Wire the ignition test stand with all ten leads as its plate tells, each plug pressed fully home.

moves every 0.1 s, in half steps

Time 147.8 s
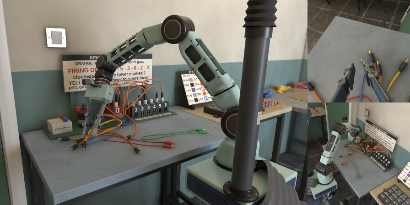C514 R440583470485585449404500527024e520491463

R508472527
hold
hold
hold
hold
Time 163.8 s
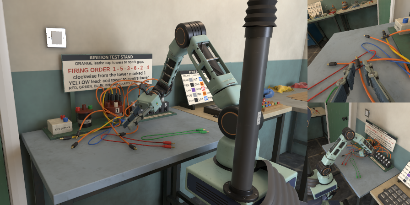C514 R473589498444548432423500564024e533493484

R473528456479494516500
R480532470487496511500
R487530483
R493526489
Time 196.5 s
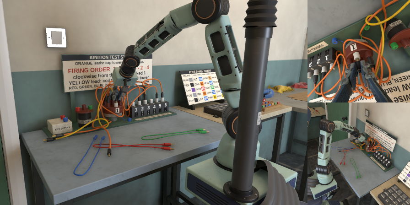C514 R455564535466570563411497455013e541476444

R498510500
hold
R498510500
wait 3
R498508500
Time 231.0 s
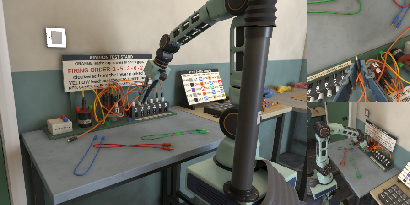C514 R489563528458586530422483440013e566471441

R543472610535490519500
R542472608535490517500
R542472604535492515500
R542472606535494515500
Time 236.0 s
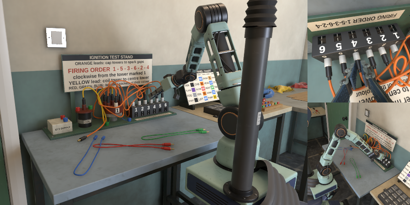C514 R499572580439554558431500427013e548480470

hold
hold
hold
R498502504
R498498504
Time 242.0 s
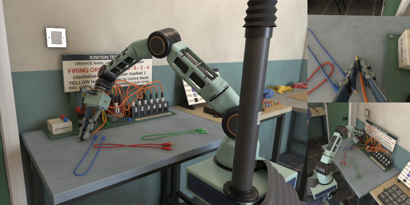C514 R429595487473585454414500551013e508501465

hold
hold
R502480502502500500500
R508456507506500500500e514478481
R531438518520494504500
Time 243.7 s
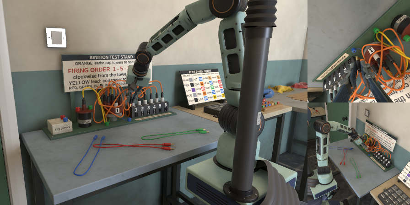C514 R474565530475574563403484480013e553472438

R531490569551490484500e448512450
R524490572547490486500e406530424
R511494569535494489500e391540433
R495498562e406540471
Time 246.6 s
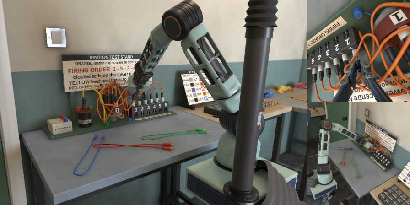C514 R472569560476556580404500471013e519486435

R506512506
R502514504498502498500
R500514504
hold
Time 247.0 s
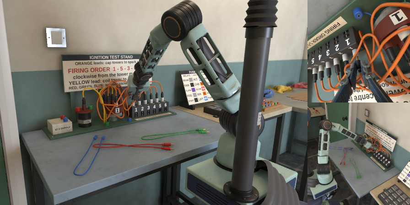C514 R472569560476556580404500472013e519486435

hold
R502502504500500500500
R502494506
R499492508502502500500
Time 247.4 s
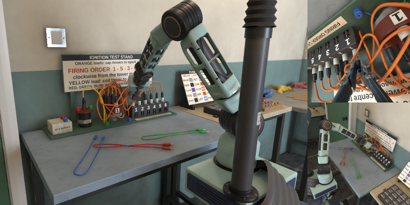C514 R472568560476556580404500471013e520486435

R499494512
R499502510
R504508506500500500500
R504508500
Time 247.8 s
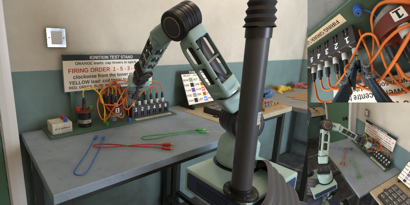C514 R472568561476555580404500471013e519487435

R502508498
R498508500498502500500
R494508504
R495510508
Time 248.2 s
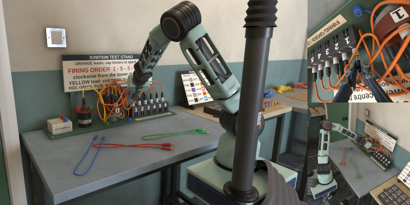C514 R472568561477555580404501472013e519486435

R499510510
R503512508
R506512506498500500500
R504514504
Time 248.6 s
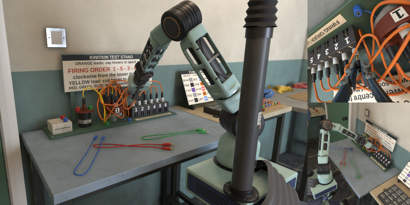C514 R472568561476555580404499471013e519486435

R502516502
R500518502
hold
hold
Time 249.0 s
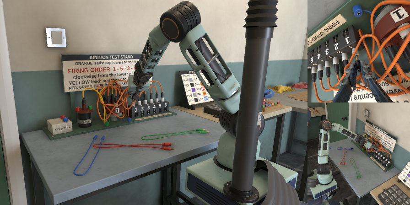C514 R472568561476555580404500471013e518487434

R502506504
R502496504500502500500
R501494508
R499496510
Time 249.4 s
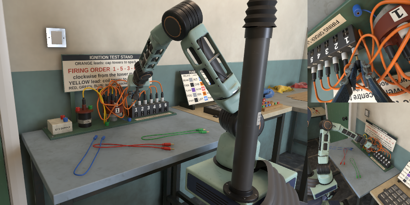C514 R472568561476555580404500472013e520486435

R501504510
R502508506500500500500
R504508502
R504506500
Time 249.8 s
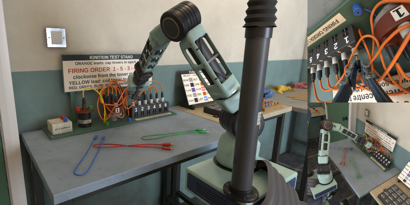C514 R472568562476555580404500471013e518487435

R500508500
R496508504498502500500
R497510508
R501510512
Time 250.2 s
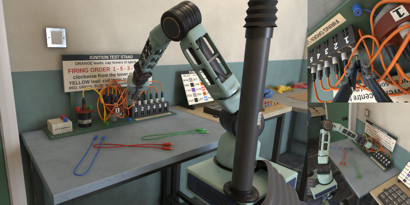C514 R472568562476555580404500472013e519486436

R505512510498500500500
R508512507
R506514504
R502516504
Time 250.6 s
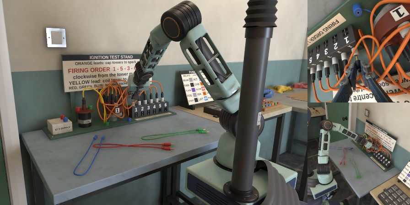C514 R472568562475555580404499471013e518487435

R502518504
hold
hold
R502506504
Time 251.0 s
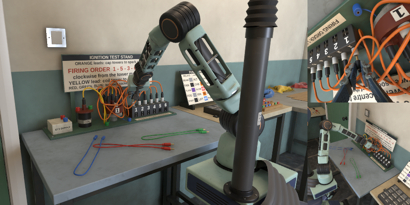C514 R472568562476555580404500471013e517487435

R502494506500502500500
R504484506e529480518
R504478504e536476521
R504482506e525484514
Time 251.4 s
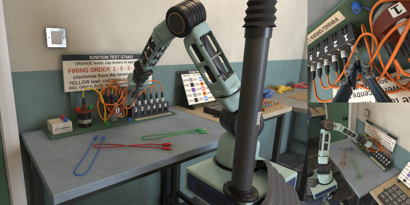C514 R472566562476555580404500471013e524483438

Re506496504
hold
hold
R504502494
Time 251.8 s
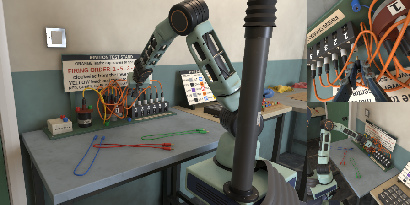C514 R472565562476555580404500471013e525483439

R507506489498502500500
R505510490
R504512496
R500514498
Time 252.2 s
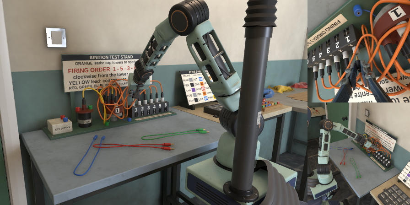C514 R473567560476556580404500472013e524483437

R500514498
R500510496
R500506494
R496506498498500500500
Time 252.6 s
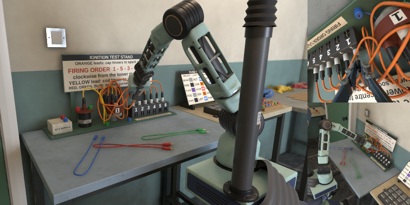C514 R473568560477555580404499472013e520486434

R494508502
R496508506
R497510508498498500500
R502510506
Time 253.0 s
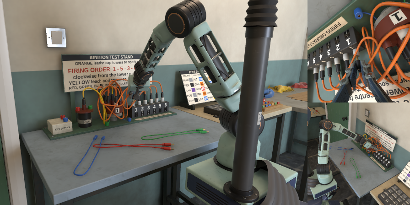C514 R473568560477556579404500472013e522484436

R506512504498500500500
R502514502
R500516500
hold
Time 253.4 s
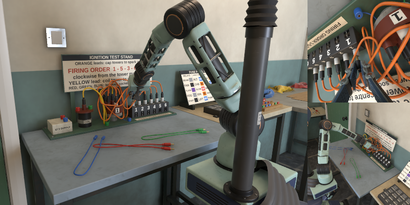C514 R473568560476556580404499472013e520485435

R500516500496500498500
hold
hold
R500506502498500500500
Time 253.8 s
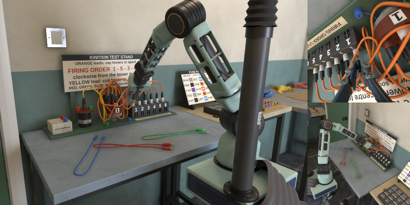C514 R473568560476556579404499472013e522484436

R500496502500500500500
R500494506
R499496508
R499504508
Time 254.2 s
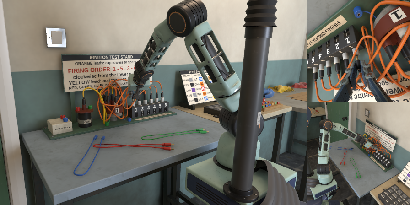C514 R473568560476556579404499472013e523484437

R500508504
R502506500
R502506496
R498506498
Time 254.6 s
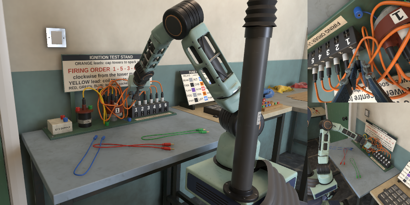C514 R473569560476556579404499472013e520485435

R494506504
R497506508498500500500
R501504512
R505504510
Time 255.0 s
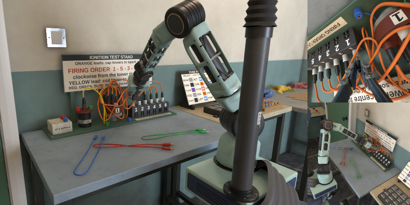C514 R472569560476557579404499471013e522484437

R508506507
R504508504500502498500
R502508502
R502508502
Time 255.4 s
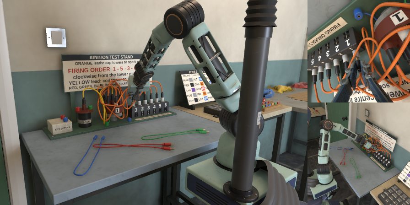C514 R472569560476557579404499471013e521485437

hold
hold
hold
R502508504
R502510504
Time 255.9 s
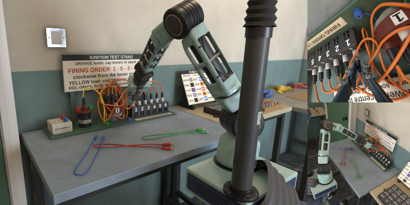C514 R472570560476557579404499471013e521485437

R502514504496502498500
R502516504
R502518504496500500500
R502522504
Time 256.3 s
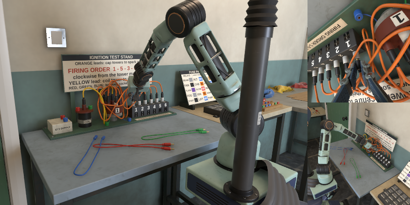C514 R472570561476558578404499472013e522484439

R502526502
R502530502
R502534504
R502534504
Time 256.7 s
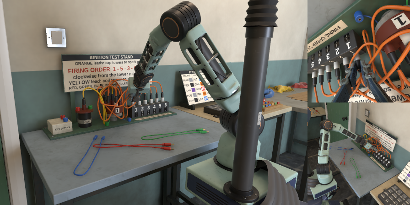C514 R472572560476557579404499472013e517487436

R502536504
R500542504
R500546504
R500550504
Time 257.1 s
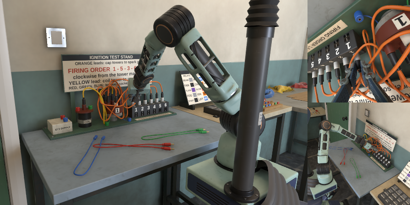C514 R472572560476556580404499472013e512491432

R502512506494500498500
hold
hold
hold
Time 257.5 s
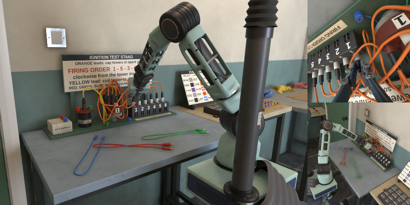C514 R472572560476557579404499472013e517487435

hold
hold
R502504504496500498500
R502498504
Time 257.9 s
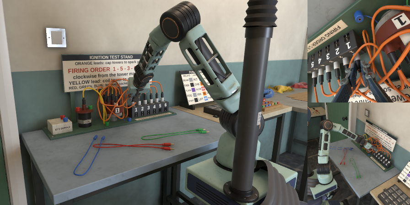C514 R472572560477558578404499472013e520486437

hold
hold
R500500500
hold
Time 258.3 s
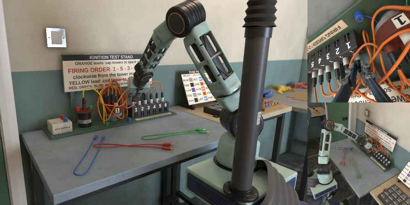C514 R472572561476558578404499471013e522484440

hold
hold
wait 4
R500500500500500500510
R500500500500500500507
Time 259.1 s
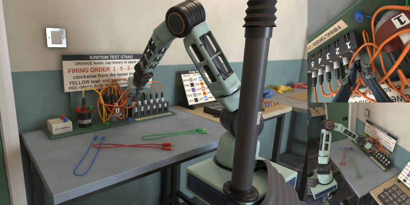C514 R472571560476558578404499471016e522484439

hold
hold
hold
R505494492
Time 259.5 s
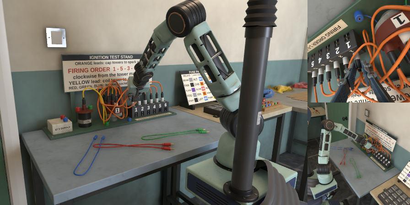C514 R472571560476558578404499471020e523484439

R510480479
R516472455497500490500
R519470433492496475500
R525480418487490459500
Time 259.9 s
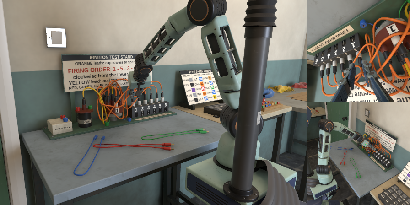C514 R476565549482563576405510469021e538476441

R523500408480484444500
R522512403475480436500
R522514401471476434500
R524516400467474431500
